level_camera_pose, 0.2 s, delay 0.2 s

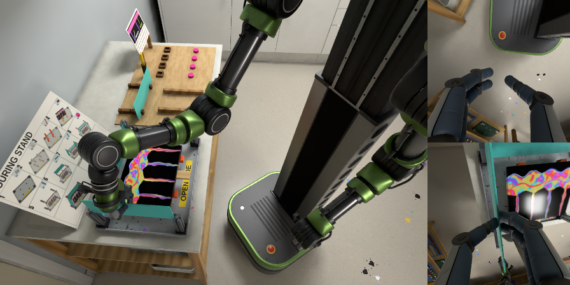R -275 729 300, 1 99 17, 10 -17 98, 0, tips 0 -7 144, 12 6 146, -12 7 146. L 319 1075 279, -4 100 -2, 86 5 52, 20, tips 0 19 145, 12 -18 146, -12 -18 146. Base. Camera 1748, -2 82 58, 100 2 0
R431682325501599517510483598000t500500500i500500500m500500500 L580769320496600498586505552020t500500500i500500500m500500500 B500500500

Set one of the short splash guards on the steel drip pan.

R431689325501599517510483598000t500527483i500473484m500474484 L580769320496600498586504552020t500500501i500500501m500500501
